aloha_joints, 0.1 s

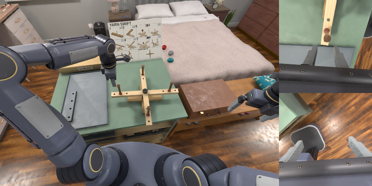R joints -17 -12 -38 106 -27 77 1, 287 -420 253, 0 0 -100, -30 -95 0, 110. L joints 11 25 29 96 -33 72 -47, 459 183 199, 0 0 -100, -98 -22 0, 38. Torso joints 491. Base. Camera 44 5 694, 57 5 -82, 8 -100 0
[0.190, 0.441, 0.514, 1.668, -0.580, 1.252, -0.827, 0.35, -0.293, -0.211, -0.657, 1.854, -0.467, 1.344, 0.020, 1.00, 0.491, 0.000, 0.000, 0.000]

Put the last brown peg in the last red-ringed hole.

[0.320, 0.379, 0.546, 1.645, -0.562, 1.294, -0.961, 0.71, -0.293, -0.211, -0.656, 1.853, -0.467, 1.346, 0.020, 1.00, 0.490, 0.000, 0.000, 0.000]
